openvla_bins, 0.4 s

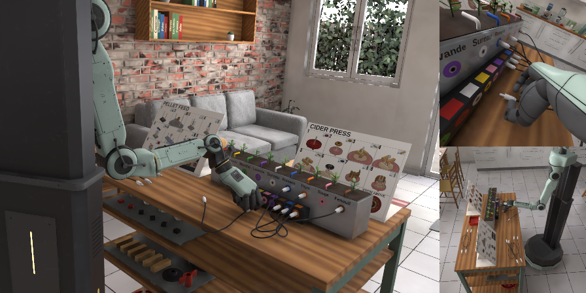R 100 220 1439, 13 87 47, 74 23 -64, 12, tips 22 34 129, 23 79 130, 8 52 89, -13 48 79. Base. Camera 1468, 5 -96 -28

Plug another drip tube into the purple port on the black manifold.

129 142 133 129 127 127 26 128 128 128 128 128 128 128 128 128 128 128 128 128 128 128
